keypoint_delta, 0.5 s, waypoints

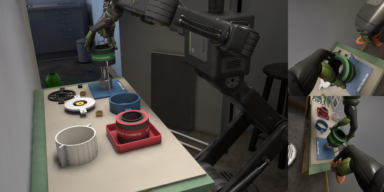R -176 290 1416, 0 100 1, -29 1 -96, 5, tips 15 31 125, 17 56 127, 7 45 63, -10 43 56, -22 42 51. L -191 282 1258, 1 100 2, 99 -1 -13, 96, tips 15 10 124, 21 -104 125, 5 -103 126, -12 -98 121, -28 -106 101. Base. Camera 486, -2 38 93, 100 4 0

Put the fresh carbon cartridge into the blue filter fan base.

R500500500498500495501500504t501515496i502484494m500500501r500500500l500500500 L500568500486500501513500498t500475504i499515503m501511501r500502500l500500500 B500500500
